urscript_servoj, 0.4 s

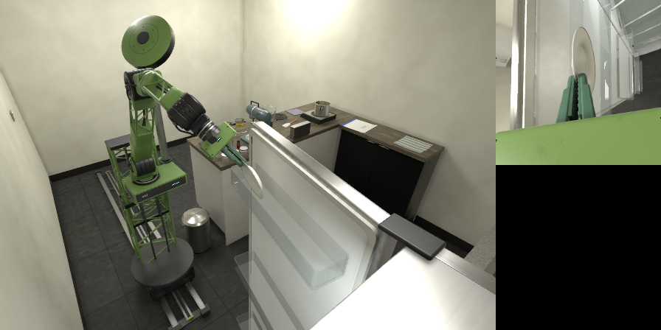R joints 5 29 64 37 47 -9, 1057 20 745, 69 38 -62, 1 -85 -52, 4. Torso joints 816. Base. Camera 1633 -442 1206, -66 54 -53, 63 77 0
servoj([0.0870, 0.5014, 1.1162, 0.6463, 0.8233, -0.1491])
rq_move(245)
set_torso([0.816])
set_base([0.000, 0.000, 0.0000])

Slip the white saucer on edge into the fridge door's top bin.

servoj([0.0910, 0.4986, 1.1927, 0.6912, 0.7682, -0.2162])
rq_move(254)
